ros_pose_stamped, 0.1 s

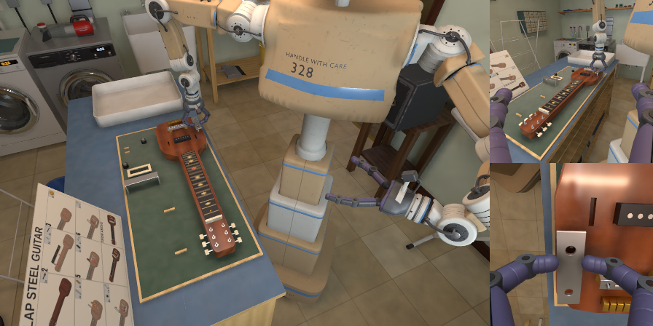R 17 -523 81, 0 0 -100, 70 -71 -1, 22, tips 0 -21 130, 0 18 132. L 380 127 372, -25 -97 -7, -97 25 0, 126, tips 0 75 146, 0 -74 147. Base. Camera 891 78 888, -65 -27 -71, -38 93 -1
right_pose: {position: {x: 0.0170, y: -0.5231, z: 0.0808}, orientation: {x: -0.926, y: -0.378, z: 0.000, w: 0.003}}
right_gripper: {position: 0.0215}
right_thumb: {thumb_x: 0.0000, thumb_y: -0.0205, thumb_z: 0.1297}
right_index: {index_x: 0.0000, index_y: 0.0176, index_z: 0.1317}
left_pose: {position: {x: 0.3805, y: 0.1273, z: 0.3724}, orientation: {x: 0.448, y: -0.578, z: 0.416, w: 0.540}}
left_gripper: {position: 0.1261}
left_thumb: {thumb_x: 0.0000, thumb_y: 0.0746, thumb_z: 0.1460}
left_index: {index_x: 0.0000, index_y: -0.0741, index_z: 0.1465}
base: {forward: 0.0000, left: 0.0000, turn_left: 0.000}

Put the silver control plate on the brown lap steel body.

right_pose: {position: {x: 0.0171, y: -0.5237, z: 0.0763}, orientation: {x: -0.926, y: -0.378, z: 0.000, w: 0.003}}
right_gripper: {position: 0.0070}
right_thumb: {thumb_x: 0.0000, thumb_y: -0.0145, thumb_z: 0.1265}
right_index: {index_x: 0.0000, index_y: 0.0088, index_z: 0.1275}
left_pose: {position: {x: 0.3803, y: 0.1272, z: 0.3724}, orientation: {x: 0.449, y: -0.578, z: 0.416, w: 0.541}}
